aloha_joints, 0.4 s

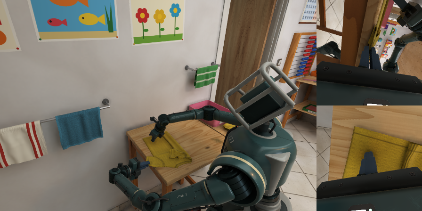R joints 82 11 -89 64 63 -73 55, 633 -38 17, 41 0 -91, 3 -100 2, 0. L joints 52 32 -51 50 134 -91 -10, 519 149 7, -21 -96 -20, -4 -20 98, 4. Torso joints 343. Base. Camera -16 735 762, 56 -71 -43, -78 -62 1
[0.899, 0.560, -0.898, 0.868, 2.343, -1.584, -0.172, 0.04, 1.438, 0.189, -1.552, 1.125, 1.103, -1.271, 0.969, 0.00, 0.343, 0.000, 0.000, 0.000]

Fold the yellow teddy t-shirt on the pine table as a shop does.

[0.907, 0.584, -0.903, 0.921, 2.322, -1.558, -0.145, 0.06, 1.446, 0.186, -1.546, 1.118, 1.109, -1.278, 0.960, 0.00, 0.343, 0.000, 0.000, 0.000]
